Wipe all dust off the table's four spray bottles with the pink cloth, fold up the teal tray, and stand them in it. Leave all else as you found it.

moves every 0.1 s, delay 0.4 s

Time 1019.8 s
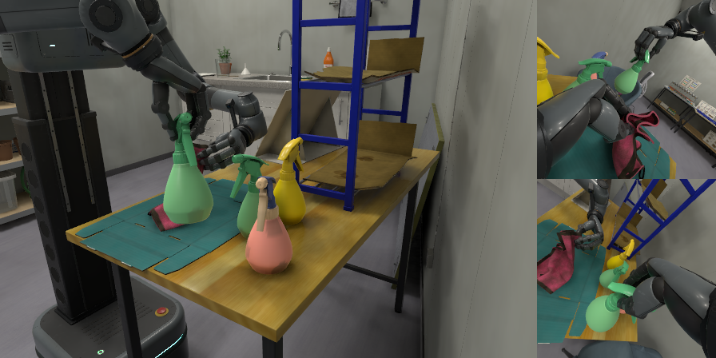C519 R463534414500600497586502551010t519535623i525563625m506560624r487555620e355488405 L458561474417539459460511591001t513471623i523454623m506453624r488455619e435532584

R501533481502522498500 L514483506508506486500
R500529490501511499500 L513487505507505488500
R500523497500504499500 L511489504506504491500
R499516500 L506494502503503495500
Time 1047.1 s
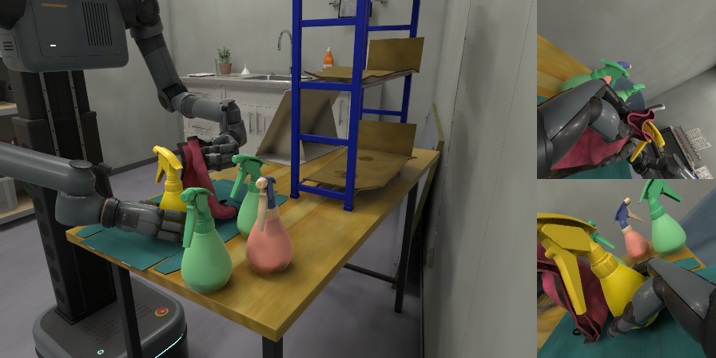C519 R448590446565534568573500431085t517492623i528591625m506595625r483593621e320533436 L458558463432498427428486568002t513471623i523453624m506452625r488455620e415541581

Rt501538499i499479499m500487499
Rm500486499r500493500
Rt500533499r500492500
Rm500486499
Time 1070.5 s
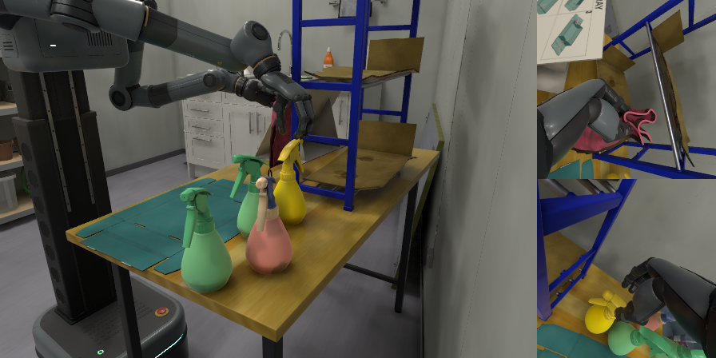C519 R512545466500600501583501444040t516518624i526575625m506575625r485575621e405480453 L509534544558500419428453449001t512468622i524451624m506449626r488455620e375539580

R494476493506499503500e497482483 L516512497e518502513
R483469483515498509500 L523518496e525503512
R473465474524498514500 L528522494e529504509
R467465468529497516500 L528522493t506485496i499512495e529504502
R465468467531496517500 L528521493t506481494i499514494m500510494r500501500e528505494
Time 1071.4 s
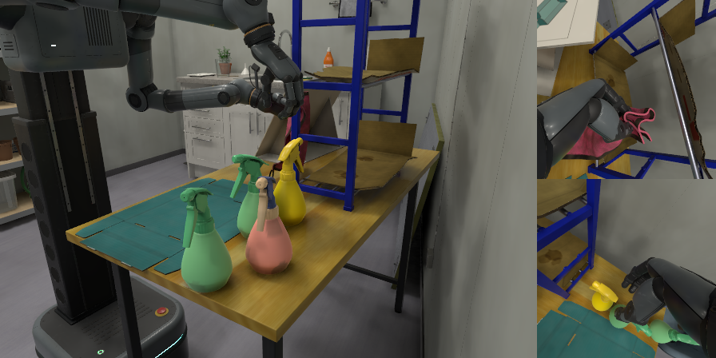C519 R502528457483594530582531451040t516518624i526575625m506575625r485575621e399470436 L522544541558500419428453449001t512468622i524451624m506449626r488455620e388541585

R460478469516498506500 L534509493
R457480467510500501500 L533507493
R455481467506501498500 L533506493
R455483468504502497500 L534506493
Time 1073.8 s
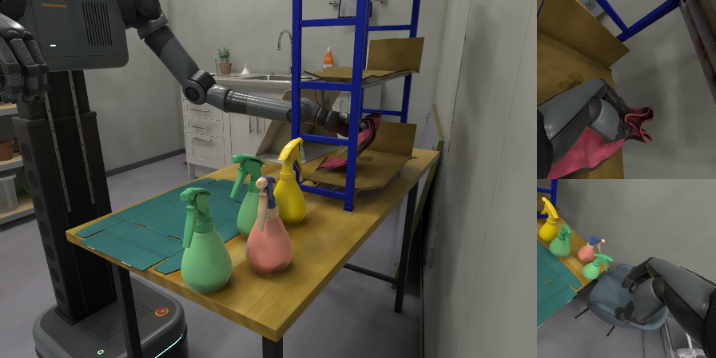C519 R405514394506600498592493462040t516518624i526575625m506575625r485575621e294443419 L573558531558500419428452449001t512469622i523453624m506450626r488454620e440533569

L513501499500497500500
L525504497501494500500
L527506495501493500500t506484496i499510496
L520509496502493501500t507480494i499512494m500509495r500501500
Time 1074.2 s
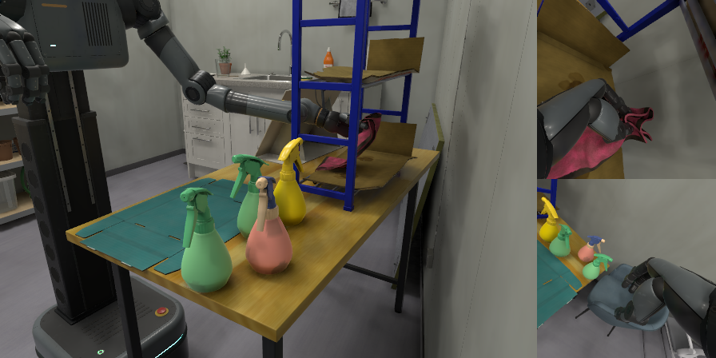C519 R405514394506600498592494462040t516518624i526575625m506575625r485575621e294443419 L573558531558500419428452449001t512469622i523453624m506450626r488454620e440533569

L510511497503495502500t507477492i499514493m500510494
L499512499503499504500t507474490i499517491m500512493r500502499
L486511503505501505500t507476491i499517492m500512493
L475509508507503506500t507480493i499515493m500511494
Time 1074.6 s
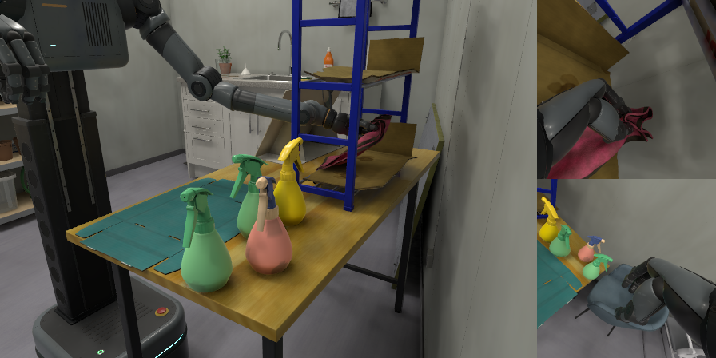C519 R405514394506600498592494462040t516518624i526575625m506575625r485575621e294443419 L583560530564500424433453443001t512469622i524453624m506450626r488454620e450525556

L466512509509506507500t506486496i499512495m500509495r500499501
L463515507511508509500t507482495i499513494m500510495
L462519505513506511500t507478493i499515493m500511494
L465520504514503511500t507474490i499517491m500512493r500501499e474513515
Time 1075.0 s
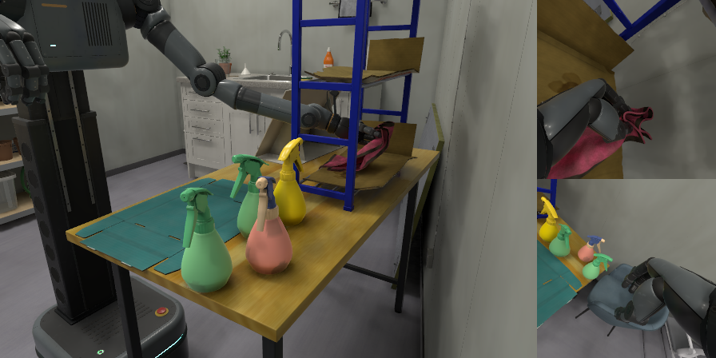C519 R405514394506600498592494462040t516518624i526575625m506575625r485575621e294443419 L580565531565509425436453439001t512468622i524452624m506449626r488456619e445529556

L471518503514501510500t508472488i498519490m500513492r500502499
L478514503512501508500t509469486i498521489m500514492r500502499
L486509501508501506500
L493505500505500504500t508472488i498519490
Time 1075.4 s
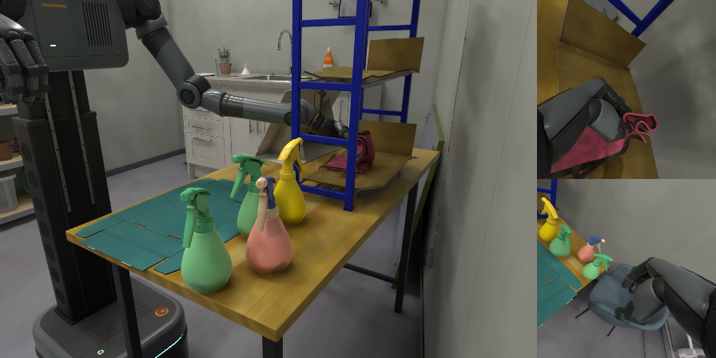C519 R405514394506600498592494462040t516518624i526575625m506575625r485575621e294443419 L566572534557528423437454437001t512468622i524452624m506449626r488455620e435536565

L498502500t507479493i499515493m500511494r500499500
Lt506486496i499511495m500509495r500498501
L500500500500501500500t506487497i499510496
hold
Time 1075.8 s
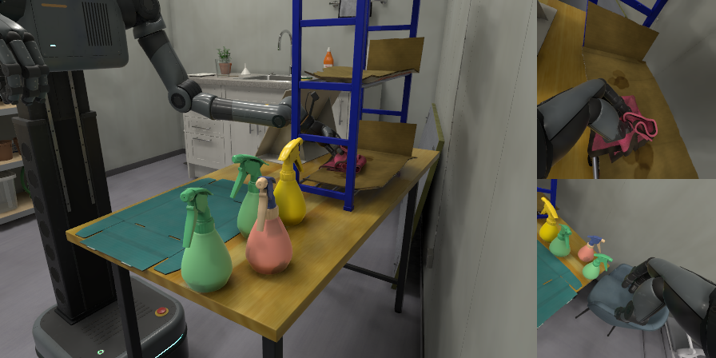C519 R405514394506600498592494462040t516518624i526575625m506575625r485575621e294443419 L556579535551549429442458430000t512467622i524452624m506449627r488457619e428539567

hold
hold
L506500497501500500500
L513501494502500501500
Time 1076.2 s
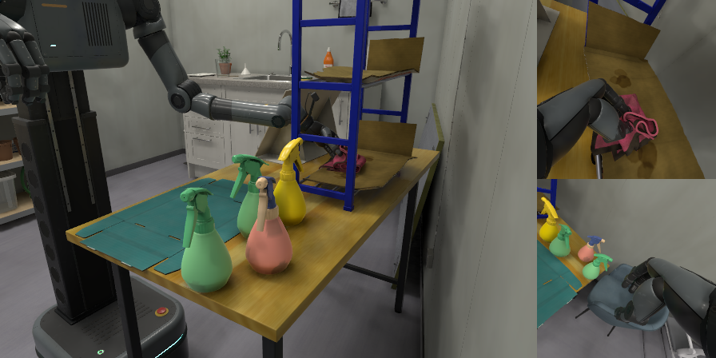C519 R405514394506600498592494462040t516518624i526575625m506575625r485575621e294443419 L555579535550550429442459430001t512468622i524452624m506449627r488455620e428539567

L517501492503500502500
L516502493503500503500
L513502495503499502500
L508503497502499501500
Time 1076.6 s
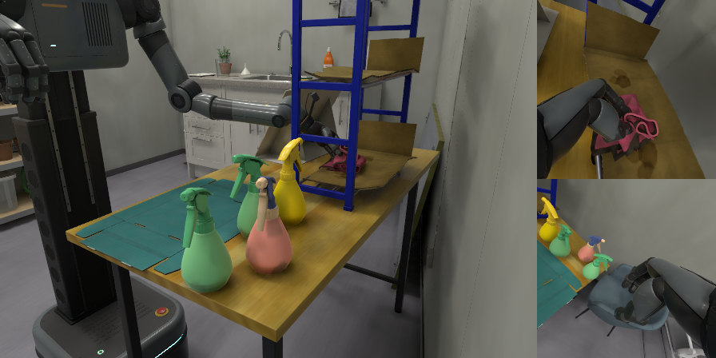C519 R405514394506600498592494462040t516518624i526575625m506575625r485575621e294443419 L557579535550550430442459429001t512469623i524452624m506450626r488455620e431538565

L503502498501500501500
hold
hold
hold
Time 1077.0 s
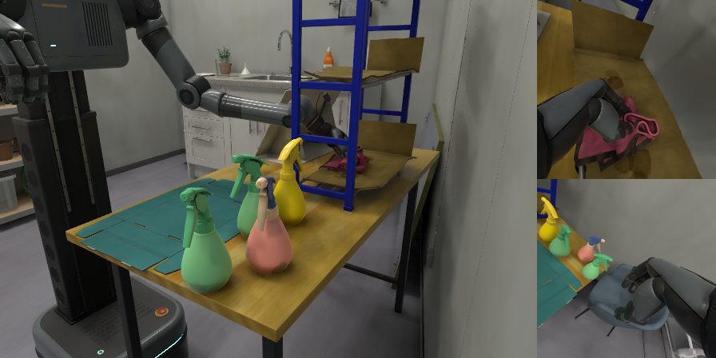C519 R405514394506600498592494462040t516518624i526575625m506575625r485575621e294443419 L563580532549555432444460428001t512469623i524452624m506450626r488455620e438534562

Lt506486496m500508496r500499500
Lt506494498i500499500m500499498r499491502
Lt505508501i502481502m500486500r498477503
Lt505517501i503471502m500473499r497468502
Lt503519501i503469499m500471500r498472501
Lt500513500i502482498m500482498r498477500
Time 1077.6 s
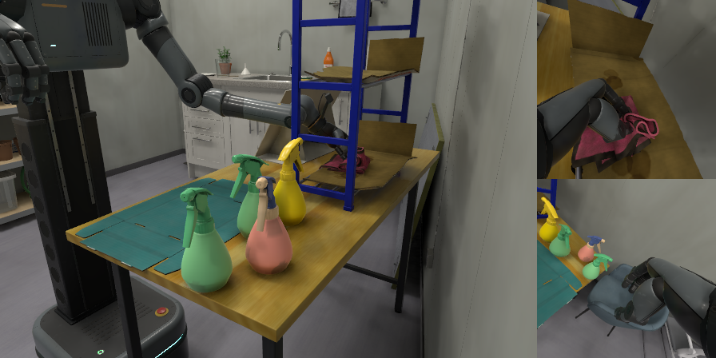C519 R405514394506600498592494462040t516518624i526575625m506575625r485575621e294443419 L564581532548556432444460427001t512469623i524452624m506450626r488455620e438534561

Lt500505500i501492499m500492499r498479500
Lr498477499
Lm500498500r498477500
Lm500499500r498477500
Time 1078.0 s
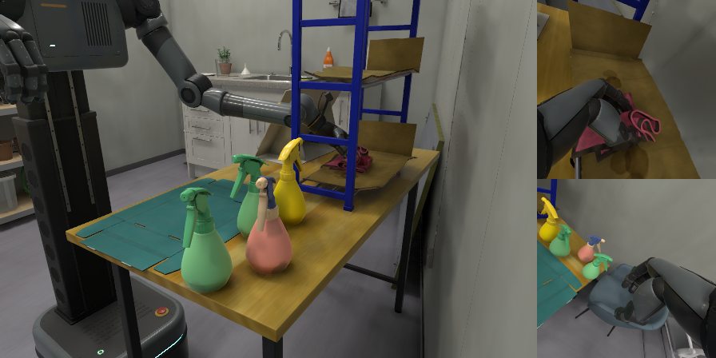C519 R404514393506600498592494462040t516518624i526575625m506575625r485575621e293443419 L564579531548555432443461428045t517485624i526423625m506423625r486433620e438534561

Lm500501500r498479501
Lm500501500r498480501
Lr498481502
L501511503500500501500r498481502
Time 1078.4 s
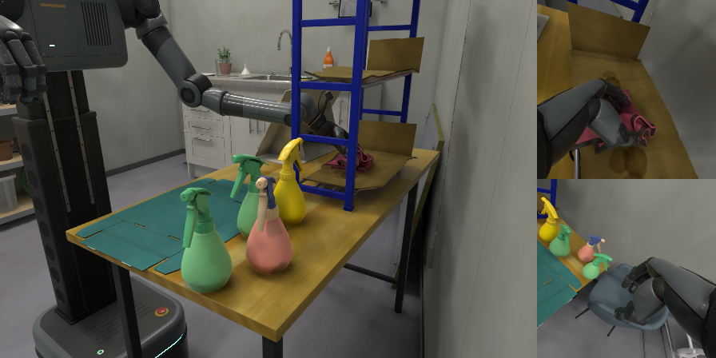C519 R404514393506600498592494462040t516518624i526575625m506575625r485575621e293443419 L564578531549555432443461428053t517488623i527419625m506418624r485424618e438534561

hold
R503500501500500500500 Lr498481501
hold
hold
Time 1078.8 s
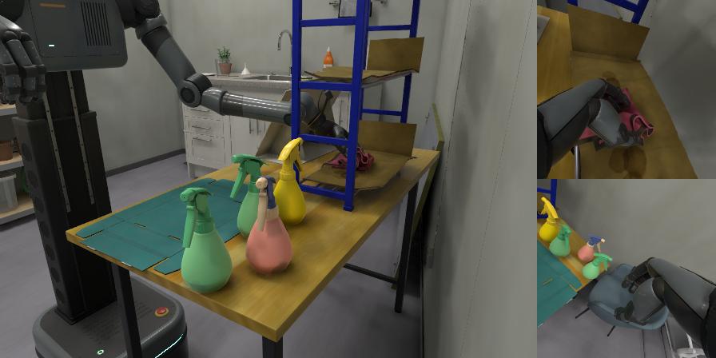C519 R404514393506600498592493462040t516518624i526575625m506575625r485575621e294443419 L564578531549555432443461427052t517488624i527419625m506419624r484419619e439534561

L500512503
L497511504499500501500r498481501
L492510507498500500500
L483507511496500499500
L472504514494500498500r499485500
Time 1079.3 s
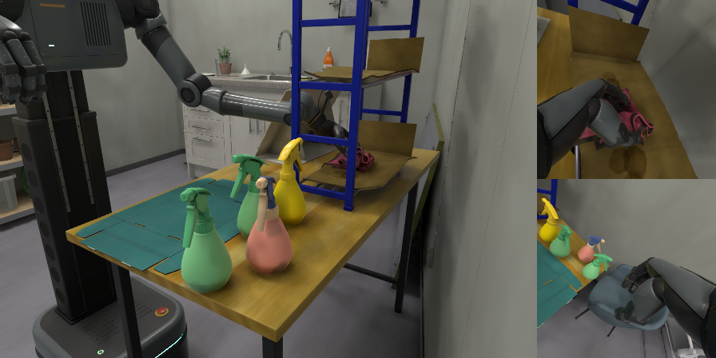C519 R404514394507600498592493462040t516518624i526575625m506575625r485575621e293443419 L564578531549555433443462427052t517488624i527419625m506419624r484419620e438534561

L461500517492500498500r499489499e456517523
L453494517492500497500r499493499e449515524
L449486514493499497500r500497499e447510531
L446478511495500497500r500502500e447504535
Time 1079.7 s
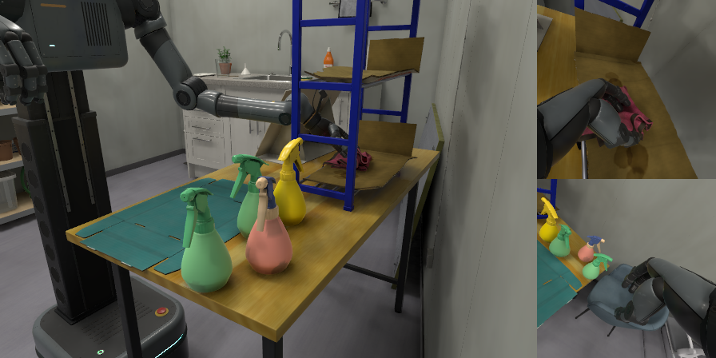C519 R404515393506600498592493462040t516518624i526575625m506575625r485575621e293443419 L558576534551550430441461429052t517488624i527419625m506419624r484410622e430538565

L444472509497501498500r501511500e450497539
L448470507r501513500e456493532
R499500500 L467480503r501511499e473495518
L489493500
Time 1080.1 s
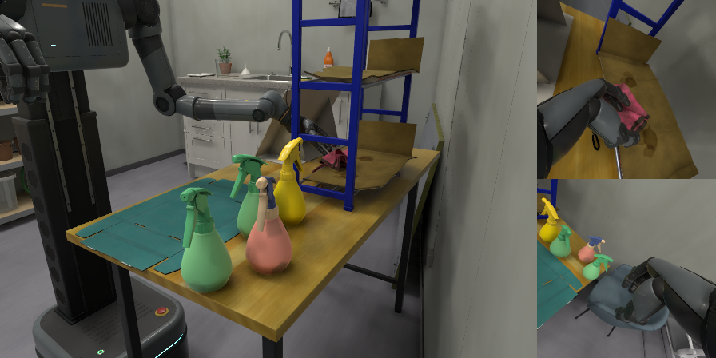C519 R405514394506600498592494462040t516518624i526575625m506575625r485575621e294443419 L539571540554543427440458432052t517488624i527419625m506419624r483404621e413543574

L500500500
R503500500 L501500501
R501500500
hold
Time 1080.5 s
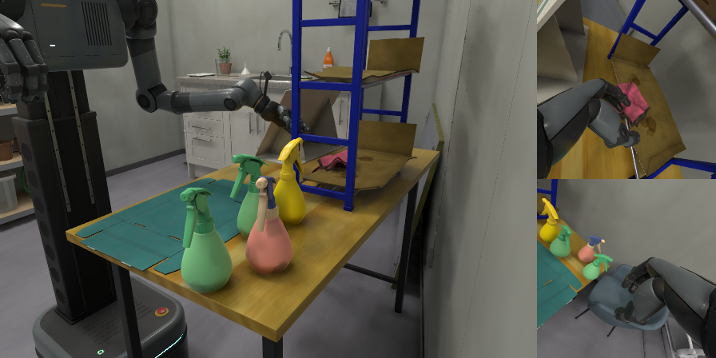C519 R404514394506600498592493462040t516518624i526575625m506575625r485575621e293443420 L522561542554541426440457433052t517488624i527419625m506419624r484418621e395541586

hold
hold
hold
hold
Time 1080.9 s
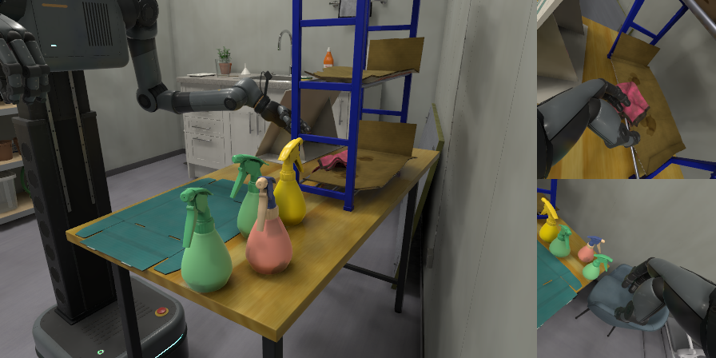C519 R405514394506600498592493462040t516518624i526575625m506575625r485575621e293443419 L522561542553541426439457433052t517488624i527419625m506419624r484419621e395541586

hold
hold
hold
hold
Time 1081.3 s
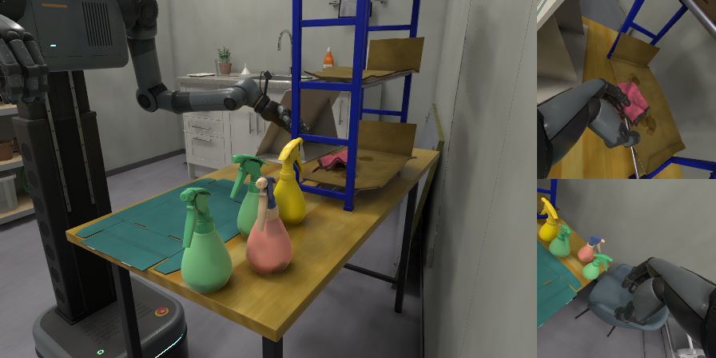C519 R405514394506600498592494462040t516518624i526575625m506575625r485575621e293443419 L522561542553541426439457433052t517488624i527419625m506419624r484419621e395541586

L504500499510504498500t500498500i500502500m500502500r500502500
L509499498520509495500t500493500i499508500m500508500r501508500
L511499497525511494500t500489500i499512500m500512500r501512500
L510500497525510494500t500489500i499512500m500512500r501512500
L510499497525510494500t500490500i499513500m500512500r501512500e519494512
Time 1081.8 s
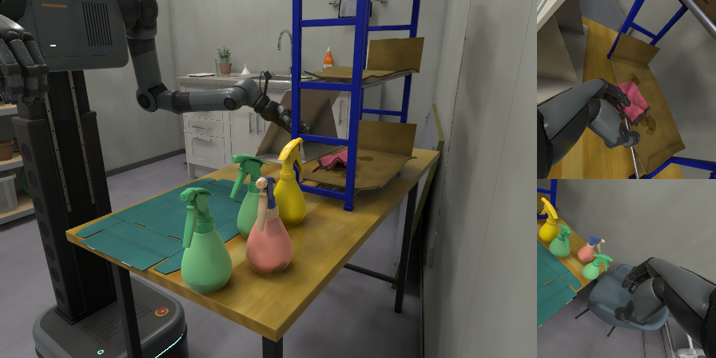C519 R405514394506600498592493462040t516518624i526575625m506575625r485575621e293443419 L522561542552544427437462432052t517487624i527419625m506419624r484419621e396541587

L509499497525511494500t500490500i499512500m500512500r501511500e520492513
L509499497524511494500t500490500i499506500m500505500r500505500e519492511
L510499496524511493500t500494500i500504500m500505500r500505500e518493509
L510500496526511493500t501493498i499506498m500503499e520492508
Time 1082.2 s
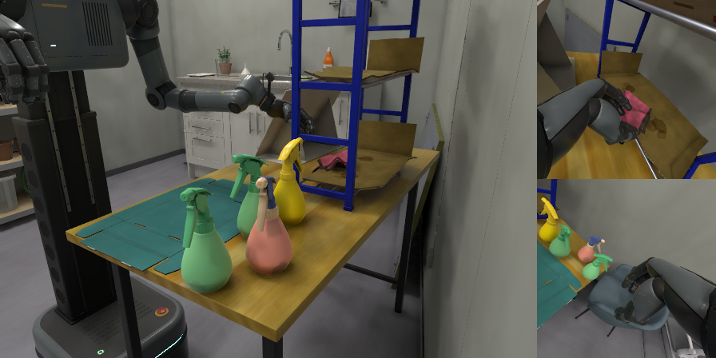C519 R405514394506600498592493462040t516518624i526575625m506575625r485575621e293443419 L527562541546565440425494435026t517475624i525433625m506433625r486433621e405539592

L511500495528512493500t500499500i500502500m500502500r500502500
L512501495529513493500t500495499i500503499
L513502495529512494500t501489497i500506498m500503499
L514503496526510495500t499500500i500500499m500501500
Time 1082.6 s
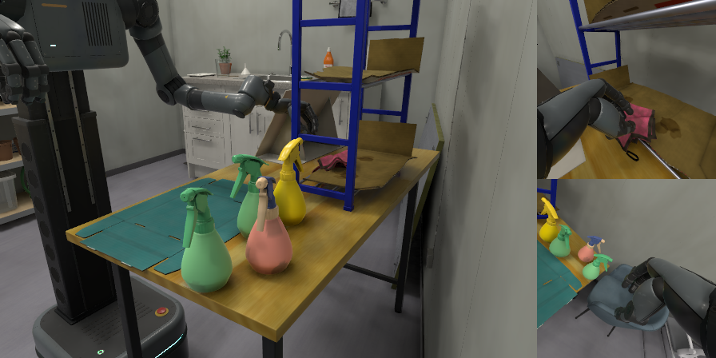C519 R405514394506600498592493462040t516518624i526575625m506575625r485575621e293443419 L531562540545580461416524451008t517466623i524442625m506441625r486441621e413536596

L514504496521509496500t499504501i500496501m500499500
L513505496515507499500m500498501e519492499
L513506496511504501500i500498501e518493496
L517508496506500503500e518496489
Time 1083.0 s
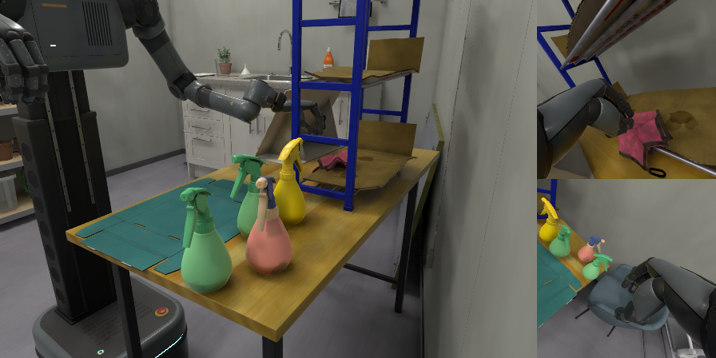C519 R405514394506600498592493462040t516518624i526575625m506575625r485575621e293443419 L536563539548587486413545478000t518459622i524446623m506443624r486441621e420533597

L521511496502498505500
L525516495500497508500
L527520495499496510500
L524522496499497510500
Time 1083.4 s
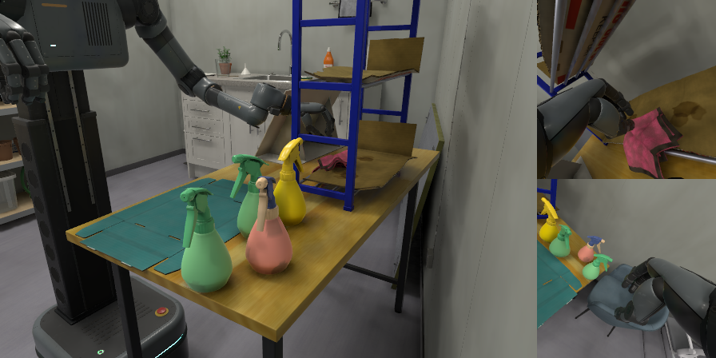C519 R405514394506600498592493462040t516518624i526575625m506575625r485575621e293443419 L542566537548588501413548496006t516465623i525442625m506441625r486441621e429529596

L516523497499498509500
L507520499
L501515500500500502500
L499511500
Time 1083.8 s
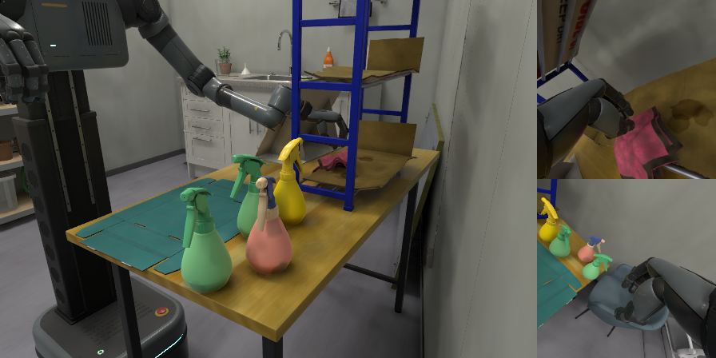C519 R405514394506600498592493462040t516518624i526575625m506575625r485575621e293443419 L554575535535594503407535491006t516465623i524442625m506441625r486441621e441528584

L500508500
L500505500
hold
Lt501500501
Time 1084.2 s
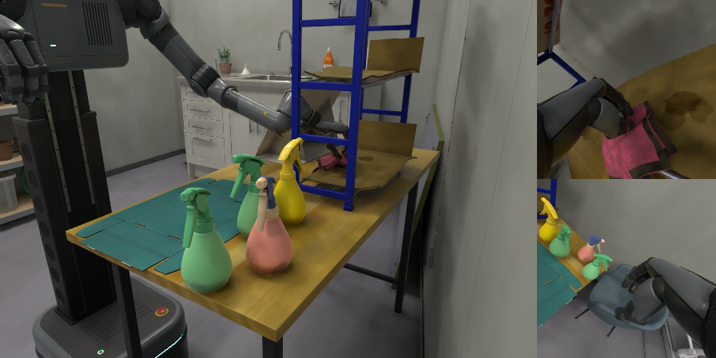C519 R404514394506600498592493462040t516518624i526575625m506575625r485575621e293443419 L555582535530595503405530491006t516465623i524442625m506441625r486441621e443528579

hold
hold
hold
L501502500t501501500
L501503500
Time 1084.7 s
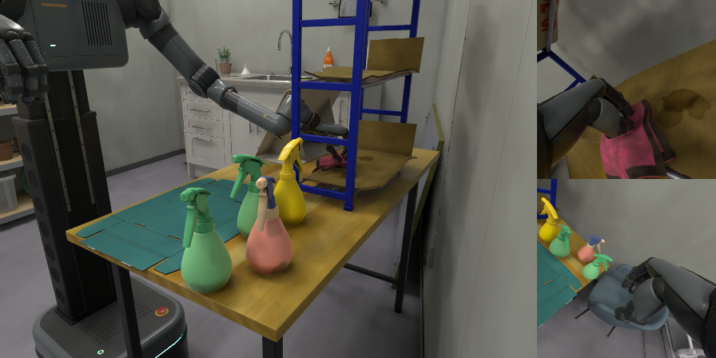C519 R404514394506600498592493462040t516518624i526575625m506575625r485575621e294443419 L555583535530595503405530491006t517464624i524442625m506441625r486441621e443528579

L501503500
L502503499500502500500t500502500
L504503497500505500500
L507503495500508500500
L509502494500510500500
L511502492500512500500t501502501
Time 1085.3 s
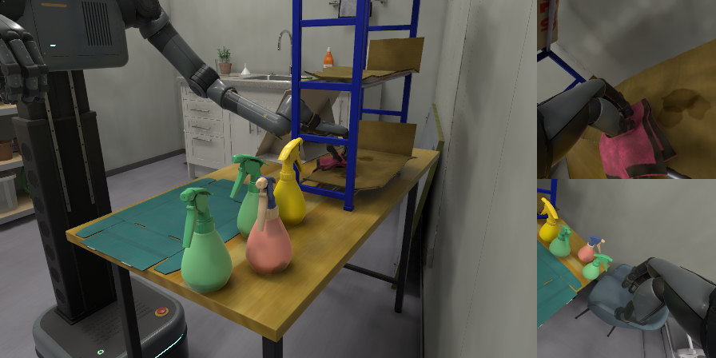C519 R404514394506600498592493462040t516518624i526575625m506575625r485575621e294443419 L556583535530595503405531491005t517464623i524442625m506441625r486441621e443528579

L512503492500513500500
L512503491499514500500
L512502492499513500500
L512503493500513500500
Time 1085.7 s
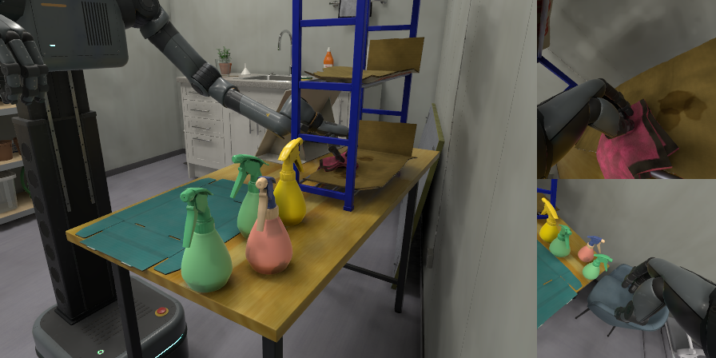C519 R404514394506600498592493462040t516518624i526575625m506575625r485575621e294443419 L558583532531595499405531503006t516464623i524442625m506441625r486441621e446526579

L511502493500512500500
L509502495500509500500
L507503497500506500500t501502500
hold
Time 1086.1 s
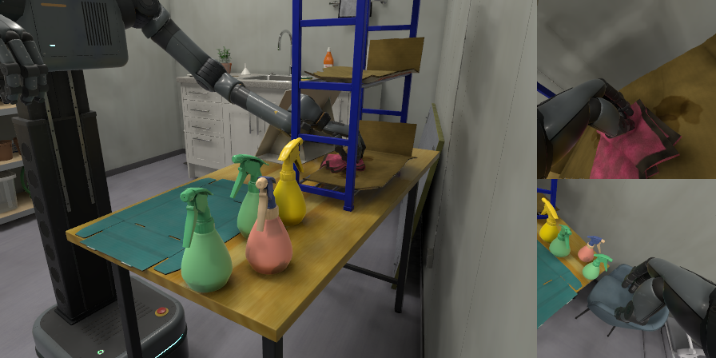C519 R404514394506600498592493462040t516518624i526575625m506575625r485575621e294443419 L563583529530595493407531519006t517464624i524442625m506441625r486441621e450523578

hold
hold
hold
L500503500500501500500t501500501
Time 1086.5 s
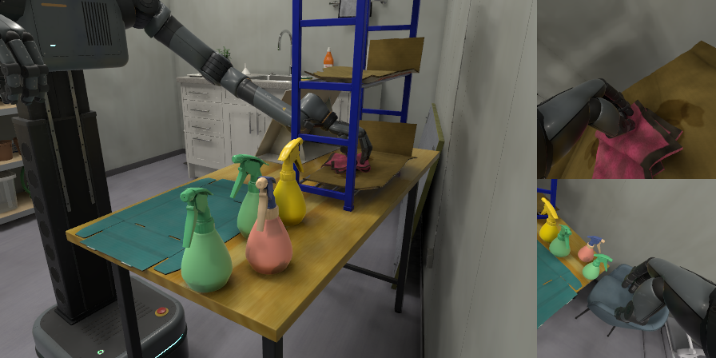C519 R404514394506600498592493462040t516518624i526575625m506575625r485575621e293443419 L566583526529595489410531532007t517465624i524442625m506441625r486441621e455518576

L499503500500503500500
L498503498500504499500t500500501
L497503495500505500500
L496503492500506500500t500501500
L496502490500506500500t501502500
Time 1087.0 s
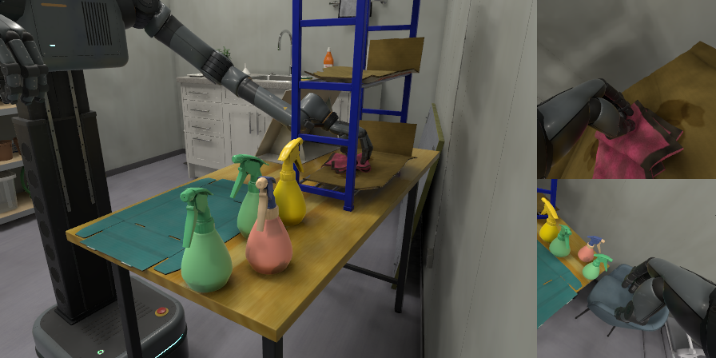C519 R404514394506600498592493462040t516518624i526575625m506575625r485575621e293443419 L566583526529595489411531533007t517466624i524442625m506441625r486441621e455518577

L496503491500505500500
L497503493500505500500t501503500
L498502496
hold
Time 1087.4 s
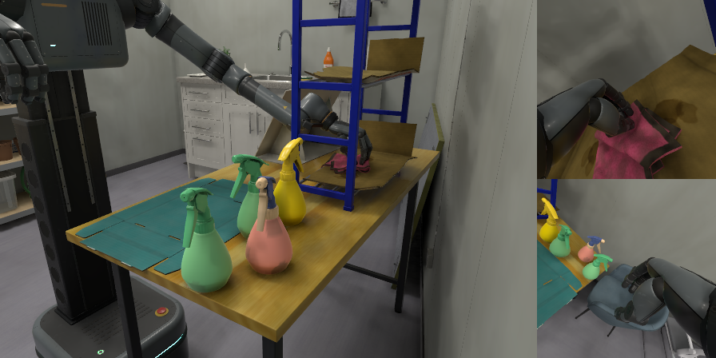C519 R404514394506600498592493462040t516518624i526575625m506575625r485575621e294443419 L565583524529595487414531539005t516464624i524442625m506441625r486441621e456516578

hold
L500497499t502503501
L499492498
L498484499499498498500t501502501
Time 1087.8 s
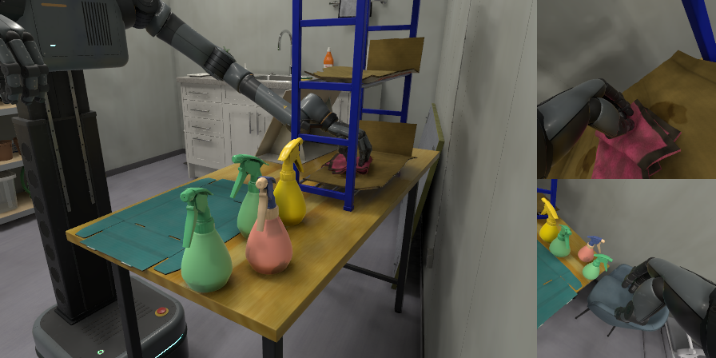C519 R404514394506600498592493462040t516518624i526575625m506575625r485575621e294443419 L564584521528595485416531545006t516464623i524442625m506441625r486441621e457515579

L494477500497496496500t500500501
L482475502496491493500t499498500
L469474504496487490500
L455476509497485491500
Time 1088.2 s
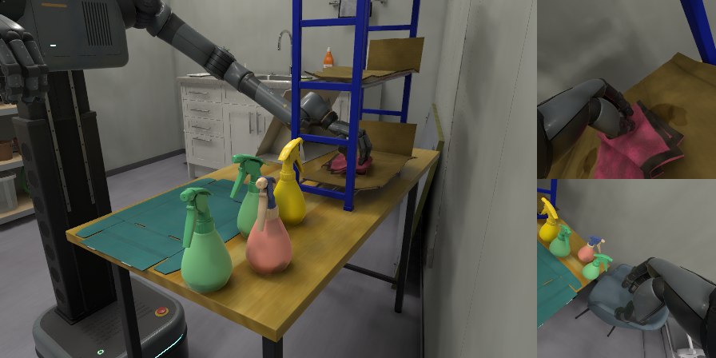C519 R405514394506600498592494462040t516518624i526575625m506575625r485575621e293443419 L564582521528595485416531545008t518466624i524442625m506441625r486441621e457514580

L450479510498486494500e451526519
L467488507499491497500
L489496503
hold
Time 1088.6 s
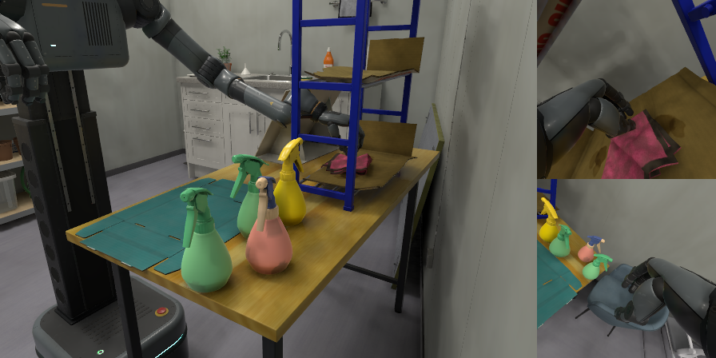C519 R405514394506600498592494462040t516518624i526575625m506575625r485575621e293443419 L554570522540590485415543530007t517465624i524442625m506441625r486441621e439527589

hold
hold
hold
L498499500
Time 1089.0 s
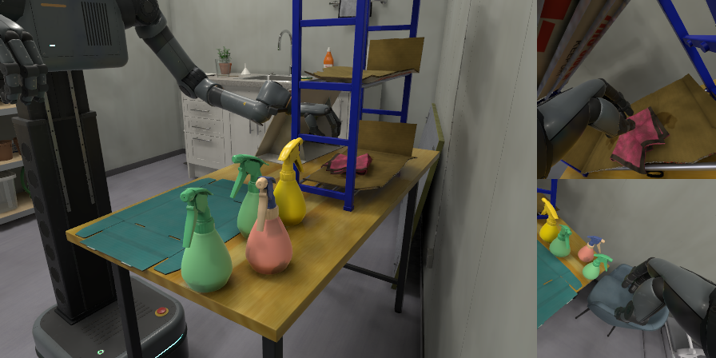C519 R404514394506600498592493462040t516518624i526575625m506575625r485575621e293443419 L543565525545588489414547520007t517465624i524442625m506441625r486441621e431530592

hold
hold
hold
hold
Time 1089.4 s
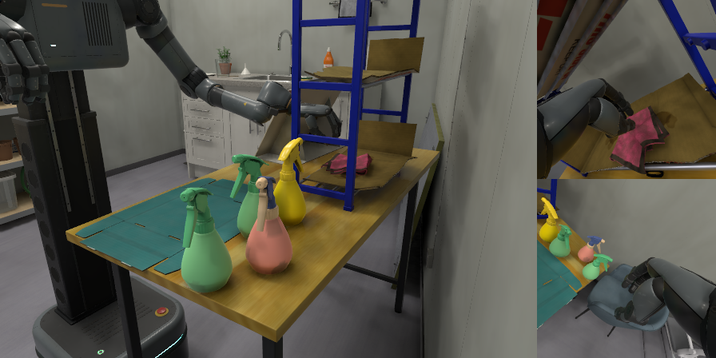C519 R405514394506600498592493462040t516518624i526575625m506575625r485575621e294443419 L543565525545589489414546520007t517465624i524442625m506441625r486441621e431530592

hold
L489496501500498499500
L476493503500497498500
L462488506500497498500
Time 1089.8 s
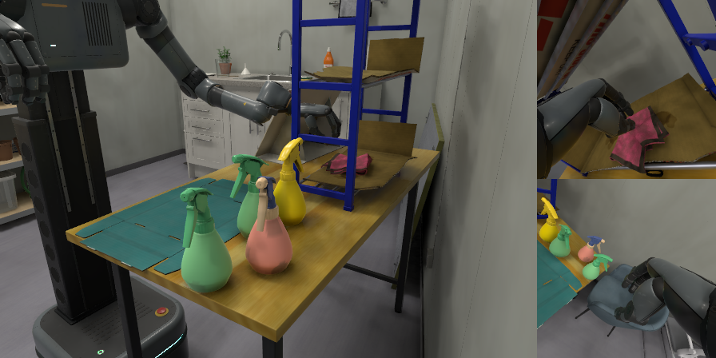C519 R405514394506600498592494462040t516518624i526575625m506575625r485575621e293443419 L543566525545589489414546520007t517465624i524442625m506441625r486441621e431530592

L453484508500497499500
L450479508501499501500e471495525
L452475506501502504500e479488529
L457470501501504508500e492483528
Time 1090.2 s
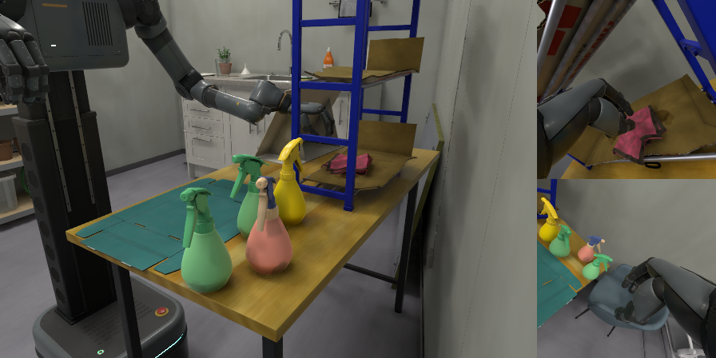C519 R405515393506600498592494462040t516518624i526575625m506575625r485575621e293443419 L536563526547588490414548518007t517465624i524442625m506441625r486441621e427532594

L463465497502505513500
L473460489502506519500
L482457482503508522500
L486454479504515520500
